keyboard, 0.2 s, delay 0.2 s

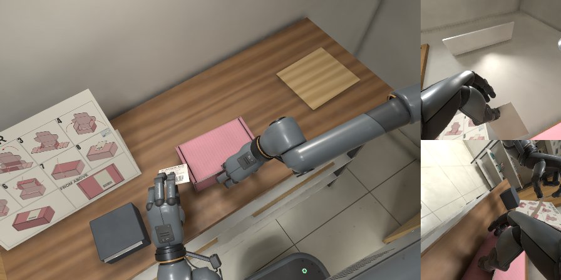R 16 808 330, -16 94 31, -83 5 -55, 62, tips 17 7 123, 27 86 125, 6 86 125, -13 40 67. L -139 658 246, -9 34 94, 16 93 -32, 24, tips 17 -25 124, 25 -66 124, 6 -65 124, -13 -40 67. Base. Camera 858, -7 88 48, 100 7 0

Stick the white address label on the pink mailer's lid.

-
